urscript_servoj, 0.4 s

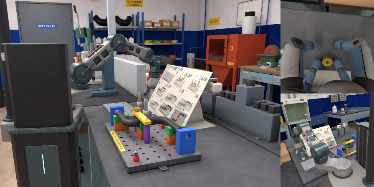R joints 33 34 45 76 0 59 49, 381 -528 18, 0 0 -100, -44 -90 0, 60, tips 0 -40 157, 40 0 157, 0 39 157, -39 0 157. Torso joints 579. Base. Camera -1079 -318 401, 97 -7 -22, -8 -100 -1
servoj([0.5820, 0.5915, 0.7908, 1.3337, 0.0049, 1.0222, 0.8483])
rq_move(160)
set_thumb([0.000, -0.040, 0.157])
set_index([0.040, 0.000, 0.157])
set_middle([0.000, 0.039, 0.157])
set_ring([-0.039, 0.000, 0.157])
set_torso([0.579])
set_base([0.000, 0.000, 0.0000])

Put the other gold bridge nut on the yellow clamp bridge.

rq_move(178)
set_thumb([0.000, -0.034, 0.157])
set_index([0.032, 0.000, 0.156])
set_middle([0.000, 0.031, 0.156])
set_ring([-0.031, 0.000, 0.156])
set_base([0.000, 0.000, -0.0003])
